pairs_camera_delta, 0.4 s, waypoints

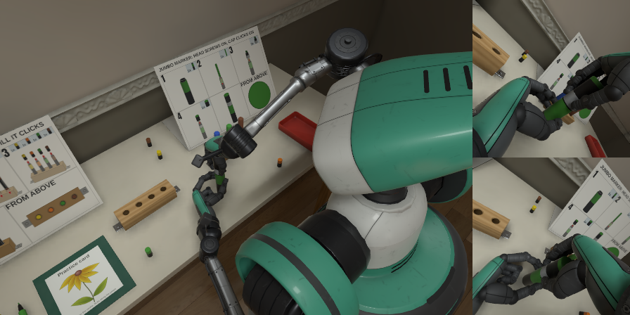R -54 29 960, 2 65 76, -52 -64 57, 20, tips 14 27 124, 25 59 125, 5 64 125, -10 43 56, -22 42 51. L -51 65 998, 55 -63 54, 83 41 -37, 23, tips 17 -28 124, 25 -66 125, 8 -65 125, -11 -43 56, -22 -42 51. Base. Camera 1663, -1 -66 -75

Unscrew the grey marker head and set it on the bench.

R: position x=+1 y=+1 z=-2 rotation rx=-1.2 ry=-30.5 rz=-35.2 grip=-15 thumb thumb_x=+3 thumb_y=+27 thumb_z=-10 index index_x=-3 index_y=-12 index_z=-5 middle middle_x=+0 middle_y=-15 middle_z=-7 ring ring_x=+0 ring_y=-1 ring_z=+0 little little_x=+0 little_y=+0 little_z=+0 | L: position x=+2 y=+1 z=+1 rotation rx=+0.0 ry=+0.0 rz=+0.3 grip=-15 thumb thumb_x=+1 thumb_y=-39 thumb_z=-18 index index_x=-4 index_y=+19 index_z=-7 middle middle_x=-2 middle_y=+20 middle_z=-9 ring ring_x=+0 ring_y=+0 ring_z=+0 little little_x=+1 little_y=+0 little_z=+0
